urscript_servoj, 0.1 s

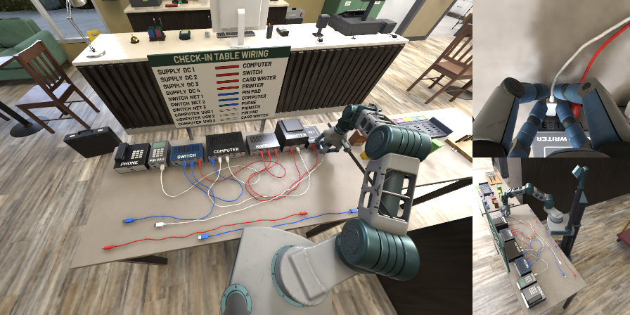R joints 55 -53 51 67 -5 56 -68, 676 -130 39, 9 5 -99, 32 94 8, 21, tips 0 -18 157, 17 0 157, 0 22 158, -21 0 159. Torso joints 576. Base. Head 16 54. Camera 11 183 719, 57 16 -81, 28 -96 0
servoj([0.9591, -0.9324, 0.8963, 1.1702, -0.0912, 0.9812, -1.1853])
rq_move(222)
set_thumb([0.000, -0.018, 0.157])
set_index([0.017, 0.000, 0.157])
set_middle([0.000, 0.022, 0.158])
set_ring([-0.021, 0.000, 0.159])
set_torso([0.576])
set_base([0.000, 0.000, 0.0000])
set_head([0.2786, 0.9413])

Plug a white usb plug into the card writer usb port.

servoj([0.9518, -0.9253, 0.9014, 1.1616, -0.0913, 0.9842, -1.1847])
rq_move(255)
set_thumb([0.000, -0.003, 0.148])
set_index([-0.007, 0.000, 0.142])
set_middle([0.000, -0.013, 0.140])
set_ring([0.014, 0.000, 0.141])
set_base([0.000, 0.000, 0.0001])
